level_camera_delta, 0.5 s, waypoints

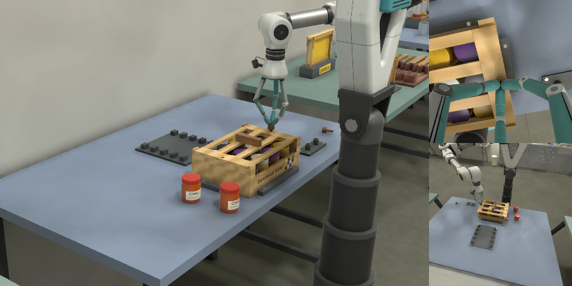R 199 670 1862, 1 100 0, 97 -1 23, 2, tips 0 -8 199, 7 4 198, -6 3 198. Base. Camera 800, 1 37 93, 100 -3 0

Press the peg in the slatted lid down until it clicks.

R500500500500500500498t500501499i499499501m500500501 B500500500
